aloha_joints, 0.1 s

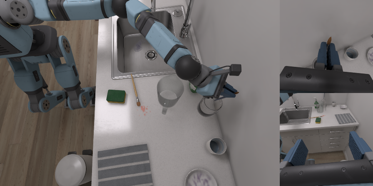R joints 49 24 -23 132 -92 69 -11, 418 -65 399, 8 97 -21, 99 -5 16, 94. L joints 40 88 -35 63 -142 48 44, 495 1039 279, 38 81 -44, 84 -50 -19, 5. Torso joints 334. Camera 679 764 783, -39 -4 -92, 7 99 -8
[0.702, 1.537, -0.612, 1.095, -2.484, 0.836, 0.777, 0.05, 0.856, 0.415, -0.402, 2.307, -1.611, 1.210, -0.191, 1.00, 0.334]

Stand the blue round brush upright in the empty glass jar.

[0.678, 1.531, -0.627, 1.087, -2.494, 0.809, 0.812, 0.00, 0.856, 0.414, -0.403, 2.307, -1.612, 1.210, -0.190, 1.00, 0.334]
